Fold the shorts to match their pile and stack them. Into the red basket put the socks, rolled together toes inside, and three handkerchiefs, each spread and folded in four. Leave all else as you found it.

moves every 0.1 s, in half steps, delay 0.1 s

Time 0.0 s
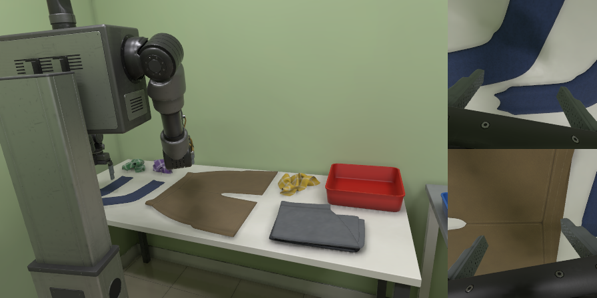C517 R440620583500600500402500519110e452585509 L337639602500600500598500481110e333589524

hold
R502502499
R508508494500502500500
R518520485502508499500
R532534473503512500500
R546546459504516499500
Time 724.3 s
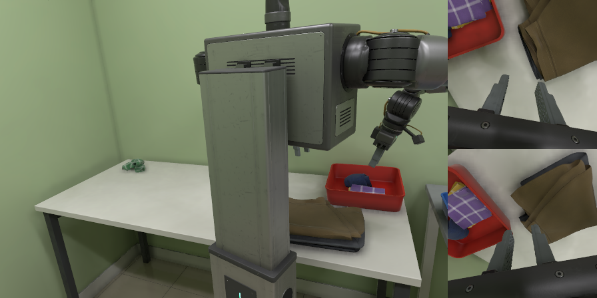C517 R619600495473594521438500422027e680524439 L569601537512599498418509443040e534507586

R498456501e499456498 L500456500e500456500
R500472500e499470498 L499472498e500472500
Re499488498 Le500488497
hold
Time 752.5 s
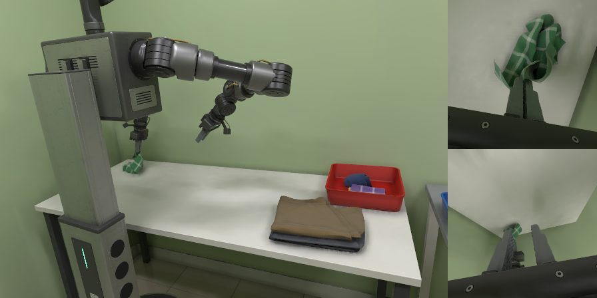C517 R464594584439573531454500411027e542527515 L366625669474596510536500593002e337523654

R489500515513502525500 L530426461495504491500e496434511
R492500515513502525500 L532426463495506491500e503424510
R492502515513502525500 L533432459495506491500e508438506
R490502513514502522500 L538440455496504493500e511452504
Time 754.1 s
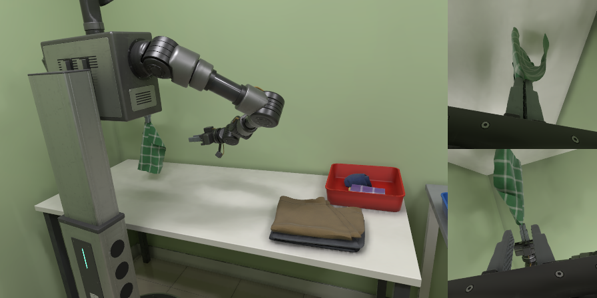C517 R454594596413513548452500412027e533550509 L398578634496600502546500589002e350483654

R474500522514502522500 L556458445496504493500
R474500519512502521500 L552460446496504495500
R483500511 L536474465497502497500
R494500505502500506500 L516490484
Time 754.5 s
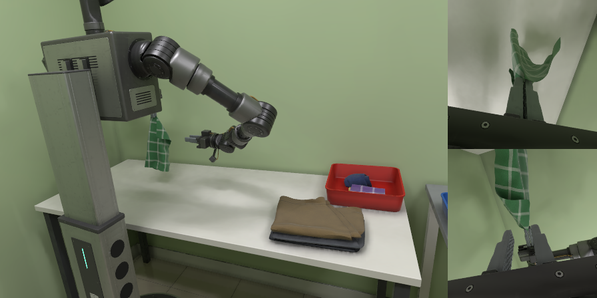C517 R449594600413496548452500412027e527559512 L408570623500600501548500588002e359478651

hold
R498500501
hold
hold
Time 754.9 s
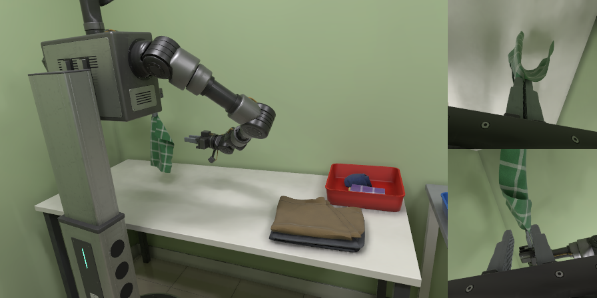C517 R448594601413495548452500412027e525560512 L409570623500600500548500588002e361477651

hold
hold
hold
L500500503500484500500e499492498
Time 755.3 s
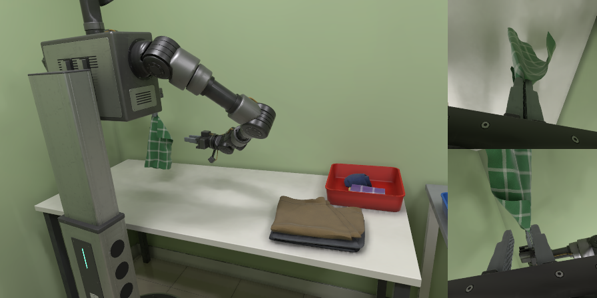C517 R449594601413495548452500412027e526560512 L409569623500600500548500588002e361477651

R497498500500500497500 L500500503500470500500
R497498500499500496500 L501498504500462500500
L503498503500460500500
R500498500497500497500 L503500503500460500500
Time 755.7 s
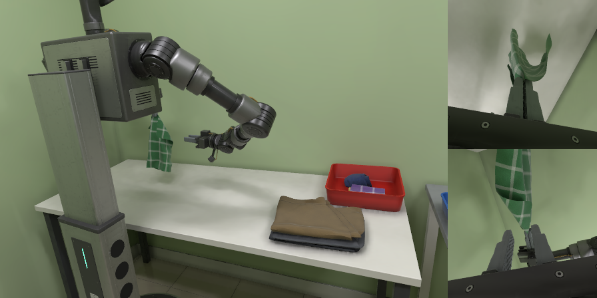C517 R448594601413497548452500412027e526560512 L409569623500600500527500596002e360477650

R497498500497500497500 L501500502500460500500
R497498500497500497500 L500500503500460500500e502488496
R497500500497500497500 L500500503500460500500e502476493
R497498500 L503498503500460500500
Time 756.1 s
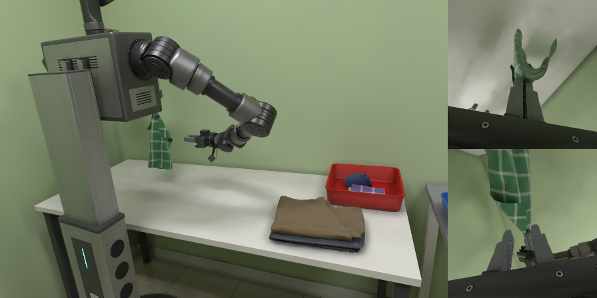C517 R448594601413499548452500413027e527559512 L410570624500600500499500600002e361475650

R497498500499500496500 L503498503500460500500
L503500503500460500500
R498498501499500496500e507488505 L501500504500462500500
L500500503500462500500
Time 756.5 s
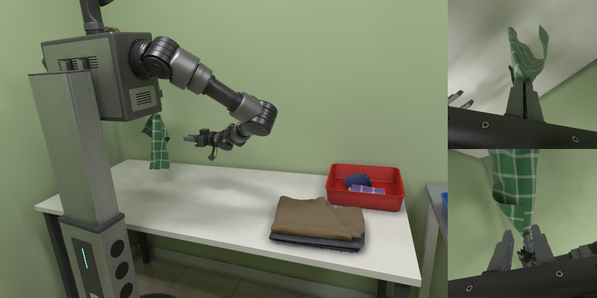C517 R447594601413502548452500413027e527558513 L410569625500600500472500596002e361475650

R499498498497500497500 L500500503500460500500
R499498498497500497500 L501500502500460500500
R499496498497500497500 L503500503500460500500
R497498500497500497500 L503500503500460500500
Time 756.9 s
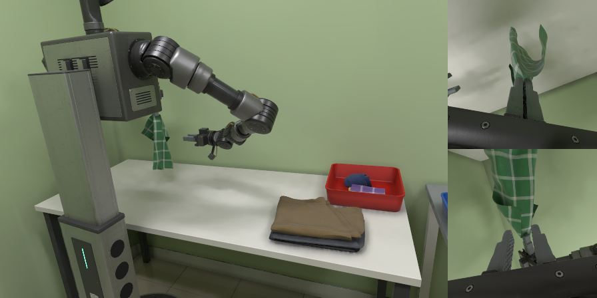C517 R447593601413504548452500413027e528556513 L410569625500600500447500585002e361476650

L501500504500460500500e503498497
R498500501499500496500 L501500504500460500500
R499498498 L500498503500462500500
R499498498499500496500 L501498502500462500500
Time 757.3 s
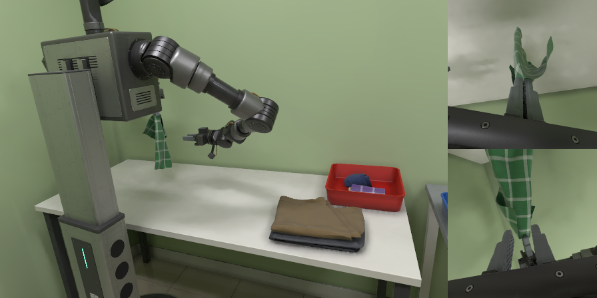C517 R447593601413507548451500413027e529556513 L411570626500600500428500570002e361476650

R499498498 L503500503500460500500
R497498500497500497500 L503500503500460500500
R497498500497500497500 L501500504500460500500
L500500503500460500500
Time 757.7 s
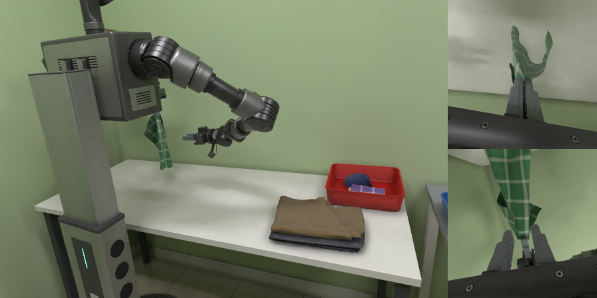C517 R446593601413509548451500413027e529555513 L411569627500600500411500545002e360477651

R499500498499500496500 L501500502500460500500
R499498498 L501500502501460502500
R497498500497500497500 L503500503501460502500e502492499
R497498500497500497500 L503500503500460500500e503484495
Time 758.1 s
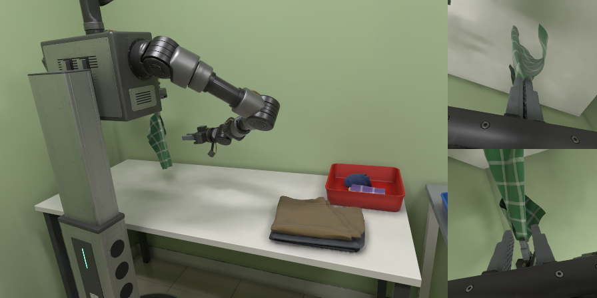C517 R446593600413511548451500413027e530554513 L411569627500600500402500522002e360478651

L503498503500462500500e502476493
R499498498497500497500 L501498502500462500500
R499500498497500497500 L500500503500460500500
R497498500 L501500504500460500500
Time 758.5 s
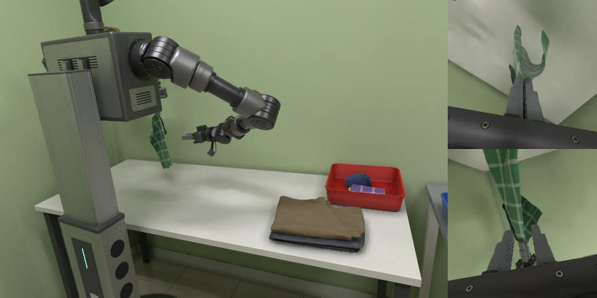C517 R446592600413514548451500413027e530553514 L412569628500600500400500495002e361475650

R497498500499500496500 L501500504500460500500
L503500503500460500500
R500498500497500497500 L501500502500460500500e502498499
R497500500497500497500 L503500503500460500500
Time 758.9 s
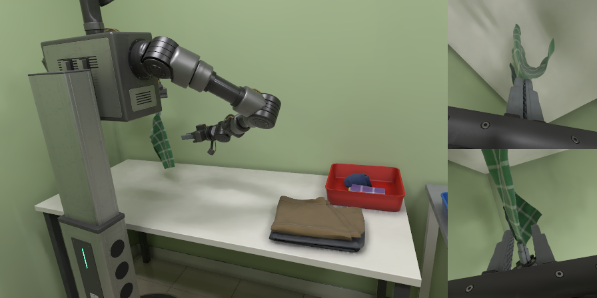C517 R446592600414516548451500413027e531552514 L412570628500600499406500465002e361476650

R497498500 L503498503500460500500
R497498500499500496500 L501500502500460500500
L500500503500460500500
R499500498497500497500 L501500504500460500500
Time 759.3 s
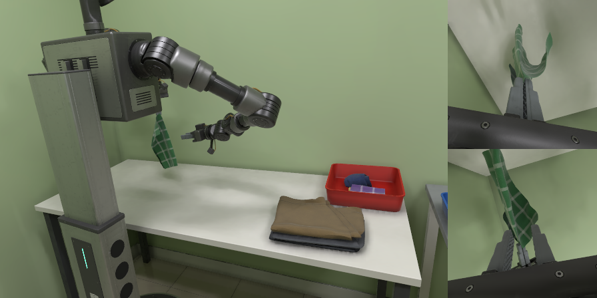C517 R445592600414519548451500413027e531552514 L412569629500600500418500443002e361476650

R499500498497500497500 L501500504500460500500
R499498498 L503500503500460500500
R497498500499500496500 L501500502500460500500
R497498500 L503500503500460500500
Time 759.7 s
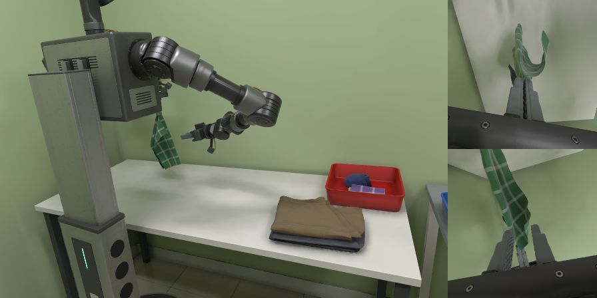C517 R445592600415521548451500413027e532551514 L413569630500600499436500423002e360477651

R497498500497500497500 L501500504500462500500e502496499
R499498498497498497500 L501500504500462500500e503484495
L501498502500464500500e506478492
R500500500499500498500 L500498500500476500500
